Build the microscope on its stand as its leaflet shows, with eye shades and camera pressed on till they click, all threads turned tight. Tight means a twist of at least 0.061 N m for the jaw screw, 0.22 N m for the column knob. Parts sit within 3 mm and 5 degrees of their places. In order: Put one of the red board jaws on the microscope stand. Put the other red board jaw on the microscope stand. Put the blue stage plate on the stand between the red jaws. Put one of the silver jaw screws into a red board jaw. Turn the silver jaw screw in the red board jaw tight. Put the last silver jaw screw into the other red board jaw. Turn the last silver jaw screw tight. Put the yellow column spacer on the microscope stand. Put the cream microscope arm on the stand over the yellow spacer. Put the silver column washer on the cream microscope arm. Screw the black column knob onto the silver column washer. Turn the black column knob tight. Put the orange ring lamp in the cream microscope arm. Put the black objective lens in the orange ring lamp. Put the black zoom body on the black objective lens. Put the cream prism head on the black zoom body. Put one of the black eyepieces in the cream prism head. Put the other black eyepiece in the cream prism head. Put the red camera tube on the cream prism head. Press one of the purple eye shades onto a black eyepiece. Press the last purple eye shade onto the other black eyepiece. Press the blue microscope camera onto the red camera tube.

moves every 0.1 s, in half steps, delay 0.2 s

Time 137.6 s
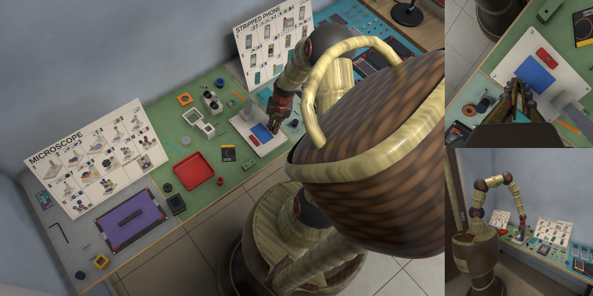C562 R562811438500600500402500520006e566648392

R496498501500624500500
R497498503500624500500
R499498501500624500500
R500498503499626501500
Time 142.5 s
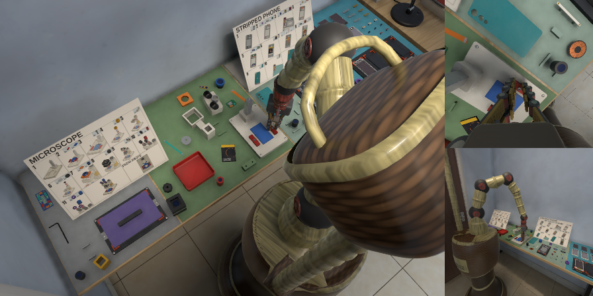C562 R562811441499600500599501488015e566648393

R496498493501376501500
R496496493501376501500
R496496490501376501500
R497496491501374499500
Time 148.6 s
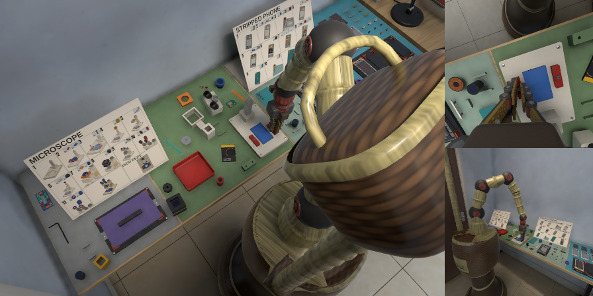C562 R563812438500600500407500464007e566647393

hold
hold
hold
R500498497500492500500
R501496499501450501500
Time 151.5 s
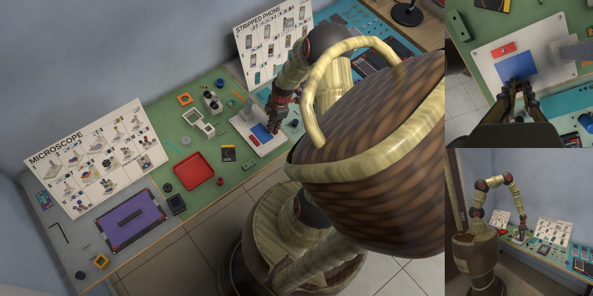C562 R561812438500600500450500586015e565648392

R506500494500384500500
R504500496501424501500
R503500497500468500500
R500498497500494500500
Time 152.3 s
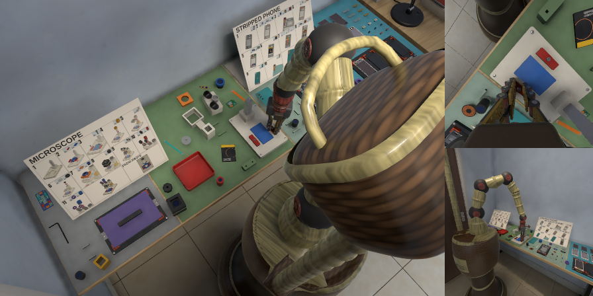C562 R562812438500600500401500515015e566648392

hold
hold
hold
hold
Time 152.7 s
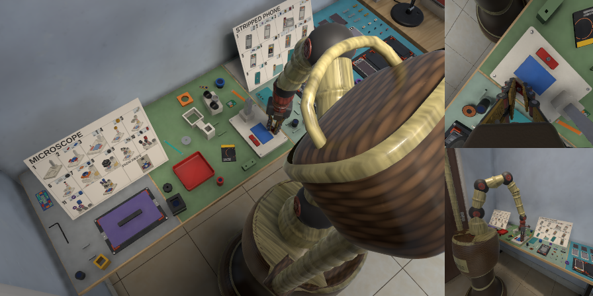C562 R562812438500600500401500516014e566648392

hold
hold
hold
hold
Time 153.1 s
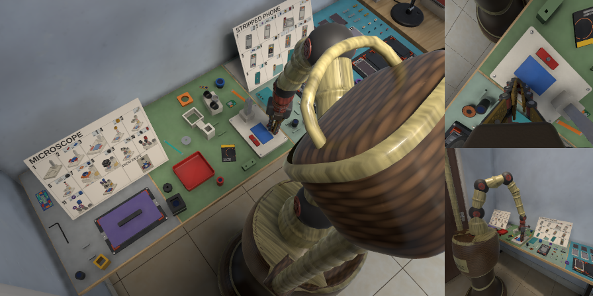C562 R562812438500600500401500516007e566648392

R500498497500508500500
R499498499500548500500
R494498500500594500500
R496498501500620500500
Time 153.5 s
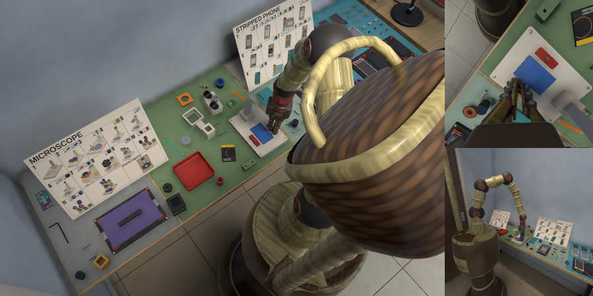C562 R562812438500600500404500528006e566648392

R496498501500624500500
R497498503500624500500
R498498504500624500500
R500498503500626500500
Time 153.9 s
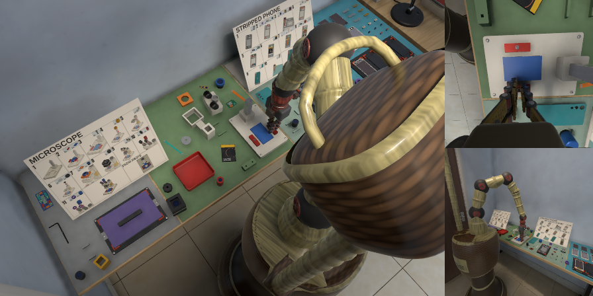C562 R561812439500600500459500591006e565648393

R501498504500626500500
R503498503500624500500
R504498502500624500500
R506498500500626500500
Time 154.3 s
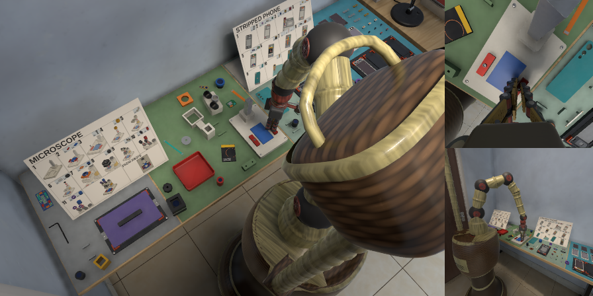C562 R561812440499600500544500590006e565648393

R507498499500626500500
R507498499499626499500
R507498496497624500500
R506498494499624501500
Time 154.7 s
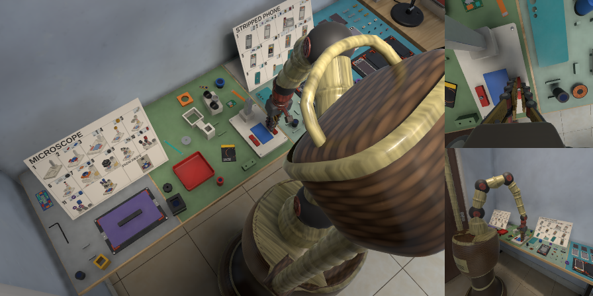C562 R562812441500600501598500522006e566648394

R507498493500626500500
R506498492499626499500
R504498490499624499500
R502498490500624500500
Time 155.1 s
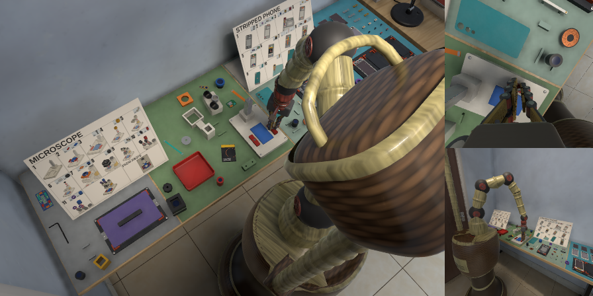C562 R563812441500600500579501438006e567648394

R502498490500626500500
R499498490499626501500
R499498490499624501500
R496498490500624500500
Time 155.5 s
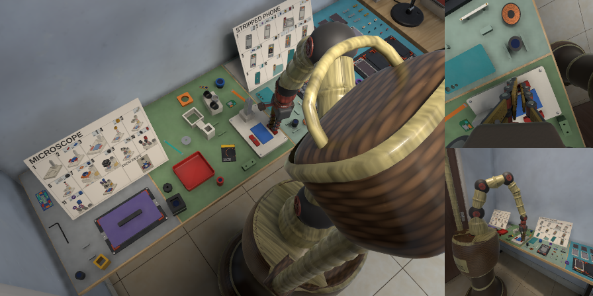C562 R564812439500600500502500400006e567648393

R495498491500624500500
R493498493499626501500
R493498493499618501500
R496498496500576500500
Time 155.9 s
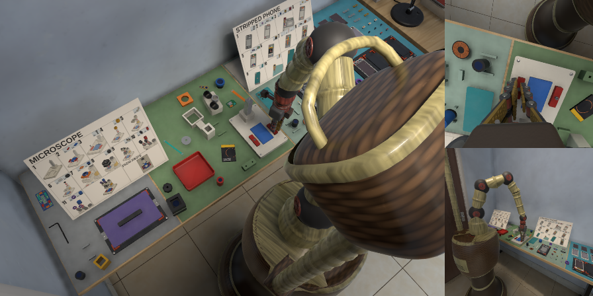C562 R563812438500600501432500427006e567648393

R497498497500530500500
hold
hold
R499498499500500500510
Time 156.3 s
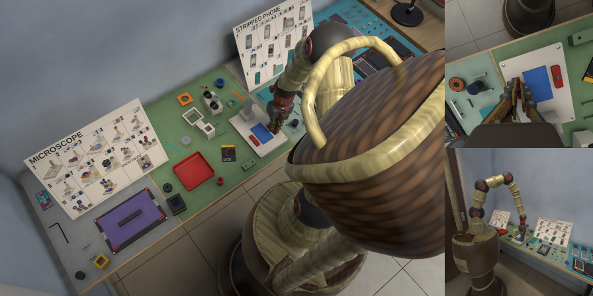C562 R563812438500600500407500464006e566647393

R499498499501500501508
hold
hold
hold
hold
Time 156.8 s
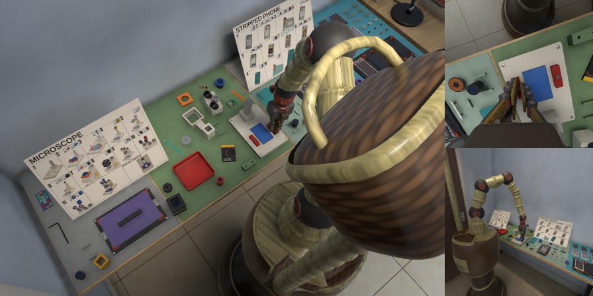C562 R563812438500600500407500464014e566647393

R501500499500492500500
R503498500500454500500
R504496502500410500500
R506496503501388501500
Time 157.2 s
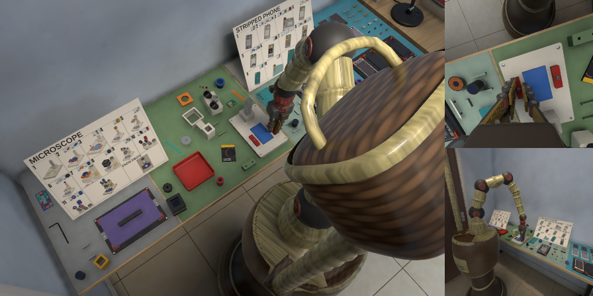C562 R563812438500600500411500454014e566647393

R504496502501384501500
R503496503501384501500
R501496504500384500500
R500496503501384499500
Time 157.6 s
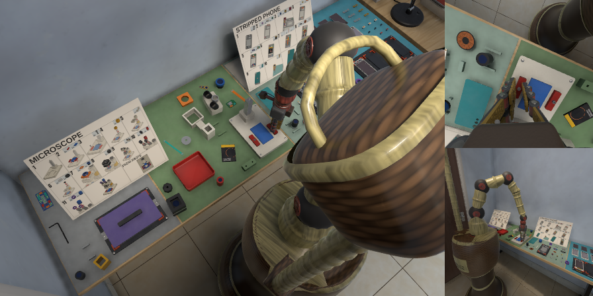C562 R564812439499600500462500407014e567648393

R500496503503384500500
R497496503501384501500
R497496503500384500500
R496498501500384500500
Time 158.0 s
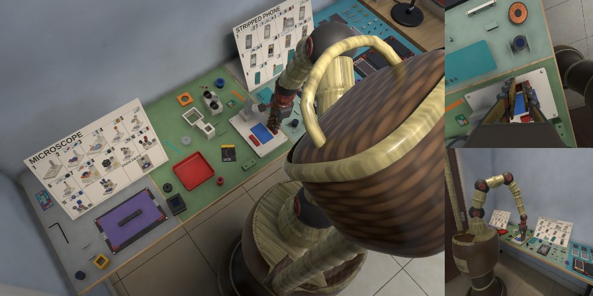C562 R563811440499600500551501414014e567648393

R496498501500384500500
R494496500500384500500
R494496500503384500500
R494496497501384501500
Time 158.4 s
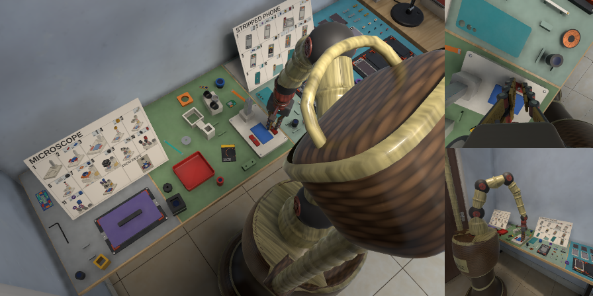C562 R562812441500600500598500479014e566648394

R494496494500384500500
R496496496500384500500
R494498494503386500500
R496498493501386501500
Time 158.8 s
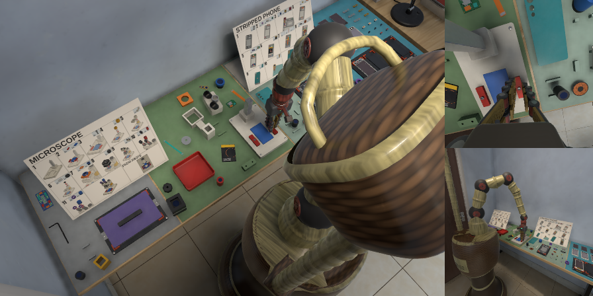C562 R561811441500600500587500549014e566648393

R497498491500392500500
R499500496500430500500
R500498497500472500500
hold
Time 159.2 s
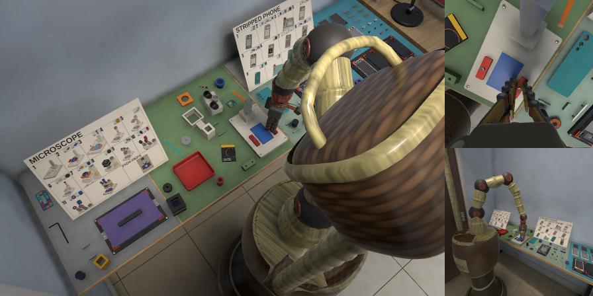C562 R561812440500600500526500597014e565648393

hold
R500498497501500501486
Re494494520
Re494494520
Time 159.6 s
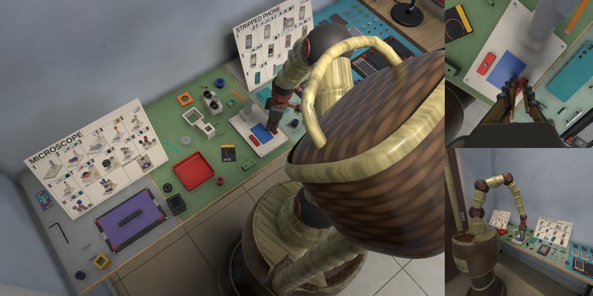C562 R561812440499600500523500597014e565648393

R499498499
hold
hold
hold
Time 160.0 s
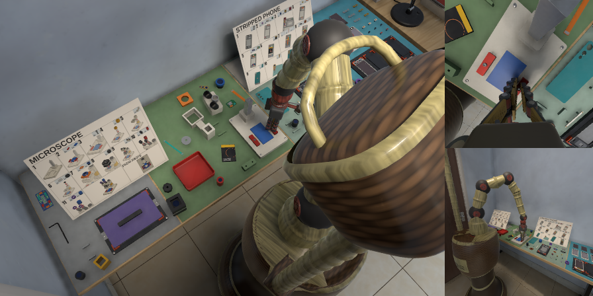C562 R561812440499600500523500597007e565647395

hold
R500498497500508500500
R501498499500548497500
R503498500500590497500
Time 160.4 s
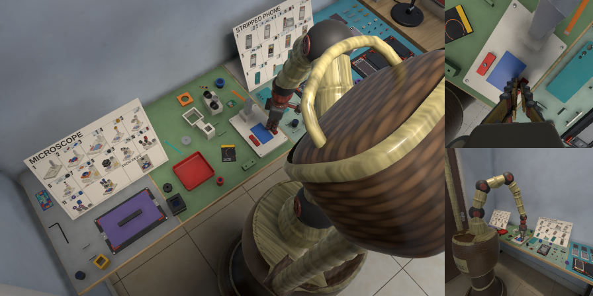C562 R561812440499600500525500597006e565647394

R504498502499614499500
R506498500500618500500
R507498499500620500500
R506498497500620500500
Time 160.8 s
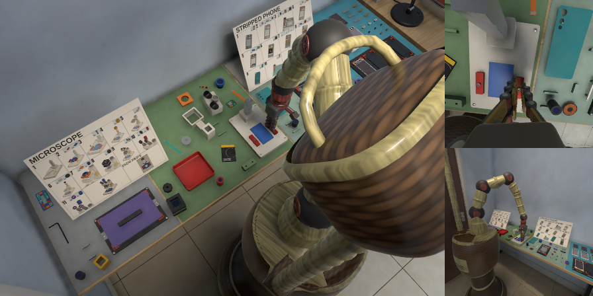C562 R561812441500600500583500556006e565648395

R506498494500620500500
R506498494501620499500
R504498493500620500500
R504498493500618500500
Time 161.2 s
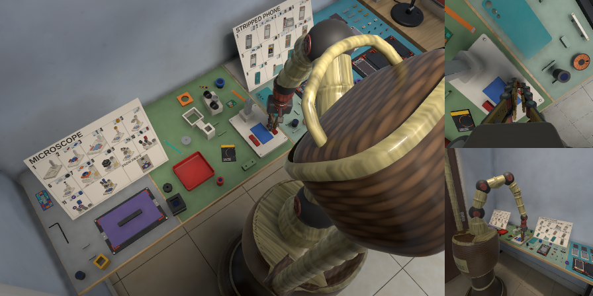C562 R562812441500600500599500486006e566648395

R503498492500618500500
R502498490500620500500
R500498492500620500500
R500498492500612500500
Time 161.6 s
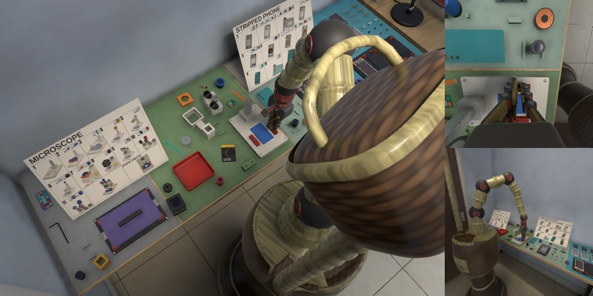C562 R564812440500600501546501411006e567648394

R499498493500574500500
hold
hold
hold
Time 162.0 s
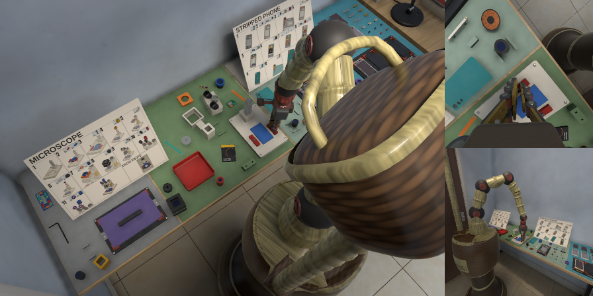C562 R564812439501600500494500400006e567647394

R499498496500532500500
R497498494500558500500
R499498496500546500500
hold
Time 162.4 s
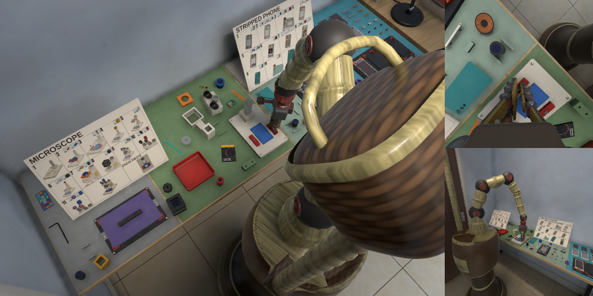C562 R564812439501600500480500402007e567647394

R500498497501504501500
hold
R499498499500500500500
hold
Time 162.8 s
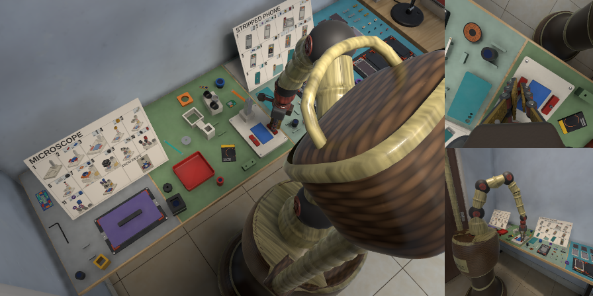C562 R564812439500600500466500406007e567647394

hold
R500498497501500501511
hold
hold
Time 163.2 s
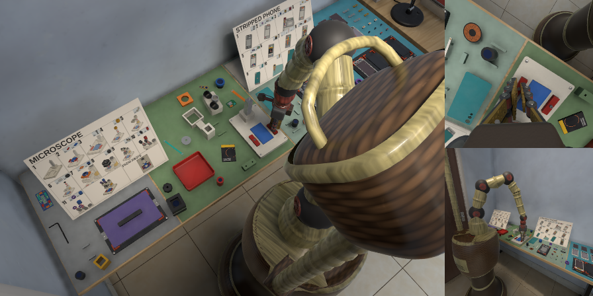C562 R564812439500600500466500406007e566647394

hold
hold
hold
hold
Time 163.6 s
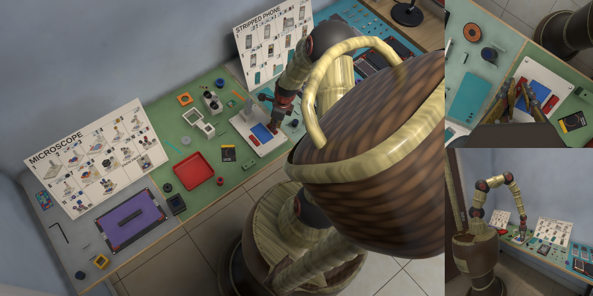C562 R564812439500600500466500406017e567647394

hold
R500488497
R500478497
R500478497
hold
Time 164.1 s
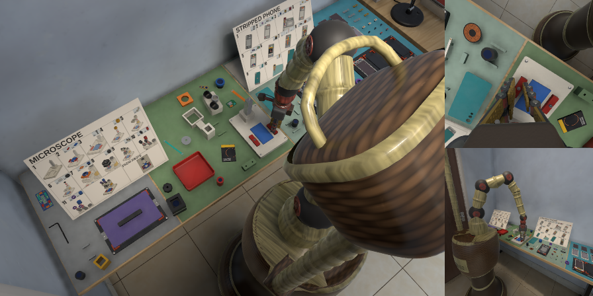C562 R564810439500600501466500406018e567646393

hold
hold
hold
R490476490500496500534
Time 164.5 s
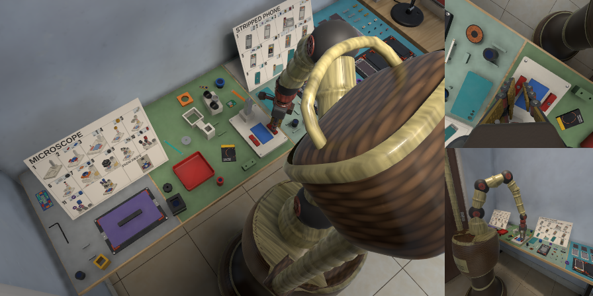C562 R564809439500600500466500406018e567645392

R476456475500488500500
R447456454500474500500
R425472430500462500500
R410486420500454500500
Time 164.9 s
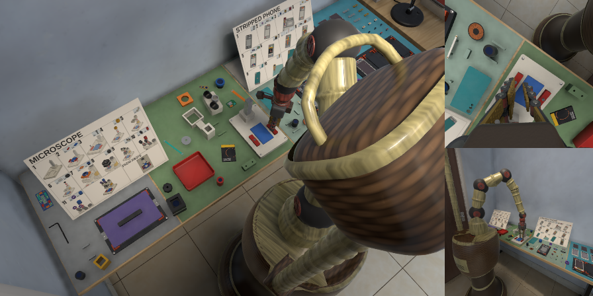C562 R560804436500600501472500404018e566642388

R407494417500450500500
R406498416499450501500
R407498417499450501500
R407496417499452501500
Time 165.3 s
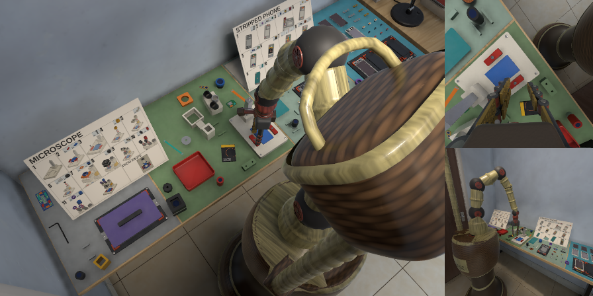C562 R539802418501600501508501400049e553636377

R407496415499450501500
R406496416497450503500
R407496417497450503500
R407498417497452503500
